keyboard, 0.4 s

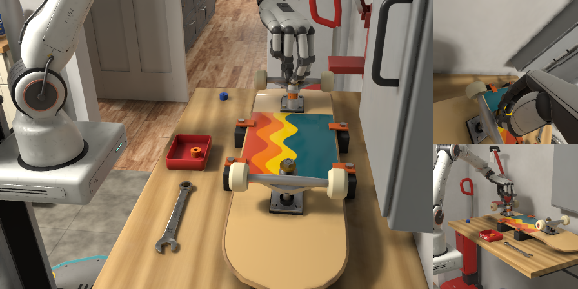R 173 432 1083, -2 97 -26, 44 -22 -87, 11, tips 22 50 177, 33 81 177, 9 84 178, -14 57 92, -30 56 83. Base. Camera 573, -2 50 87, 100 4 0

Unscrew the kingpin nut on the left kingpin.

> s2 i1 q32 j6 x11 thumb -1 6 -2 index 0 -4 -1 middle 0 -3 0 ring 0 1 -4 little 1 1 -2
